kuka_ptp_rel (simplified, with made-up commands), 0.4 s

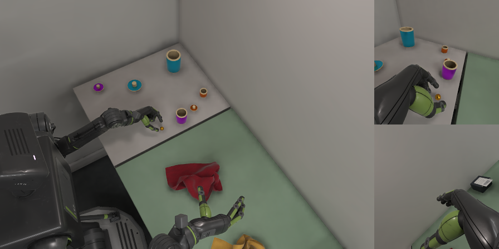R joints 51 55 -24 130 -134 70 -62, 510 -177 1210, 52 79 -33, 83 -56 -5, 96, tips 15 -12 123, 21 106 124, 4 106 125, -13 107 122, -28 104 102. L joints -9 14 10 124 7 -64 66, 456 301 859, 52 -40 -75, -62 -79 0, 19, tips 15 -23 125, 15 -70 125, 6 -44 75, -10 -40 66, -21 -39 60. Torso joints 431. Base. Camera 303 -426 2118, 19 47 -86, 94 -33 2

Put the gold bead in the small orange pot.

L: PTP_REL {A1 -0.10, A2 0.03, A3 0.11, A4 -1.76, A5 0.23, A6 1.83, A7 -0.32}
L: GRIP(18.8)
